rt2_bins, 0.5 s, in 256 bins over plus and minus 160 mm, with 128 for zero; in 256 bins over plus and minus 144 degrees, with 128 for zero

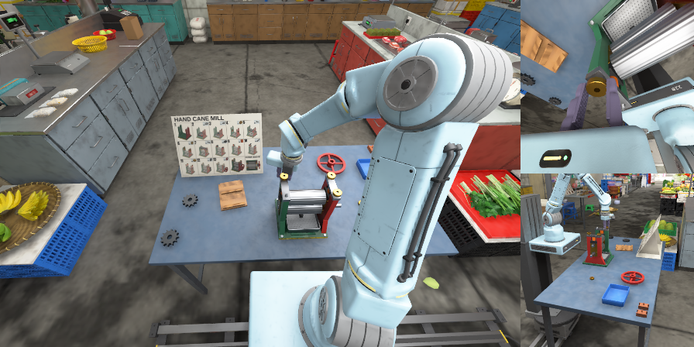R 459 86 250, 0 0 -100, -36 -93 0, 27. Base. Head 0 49. Camera 18 185 779, 65 0 -76, 0 -100 0

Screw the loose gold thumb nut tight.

0 125 130 129 128 128 112 191 128 128 128 128 128
